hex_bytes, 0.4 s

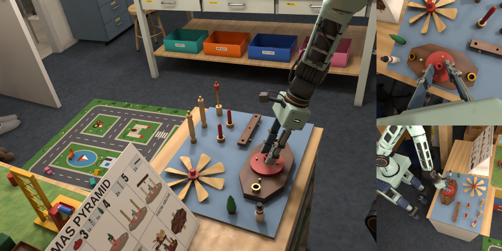R 138 704 757, -39 92 -4, -9 0 100, 36. Camera 788, -9 60 80, 99 14 0

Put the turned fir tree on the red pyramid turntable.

AB45EB71D78C83190DAA5
